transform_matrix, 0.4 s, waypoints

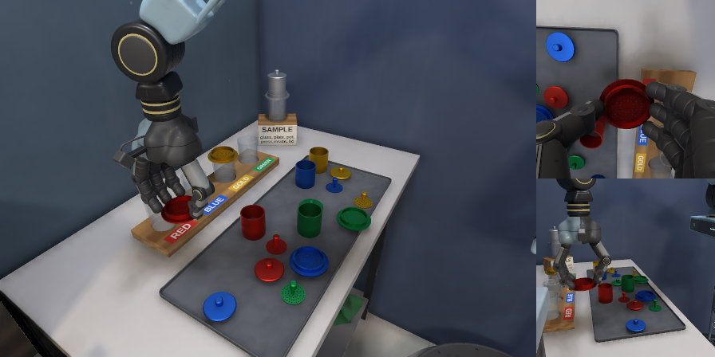R 684 414 146, 0 1 -100, 99 13 0, 58, tips 0 -39 175, 30 34 177, 0 42 179, -30 35 178. Camera 218 680 530, 56 -62 -55, -75 -66 -2
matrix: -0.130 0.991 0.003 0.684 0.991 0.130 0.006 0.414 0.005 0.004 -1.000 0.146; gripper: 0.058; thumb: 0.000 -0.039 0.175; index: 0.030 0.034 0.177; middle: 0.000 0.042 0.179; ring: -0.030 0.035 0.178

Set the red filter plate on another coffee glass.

matrix: -0.130 0.991 0.011 0.777 0.991 0.130 0.008 0.406 0.007 0.012 -1.000 0.143; gripper: 0.043; thumb: 0.000 -0.029 0.173; index: 0.030 0.032 0.177; middle: 0.000 0.031 0.177; ring: -0.030 0.031 0.177
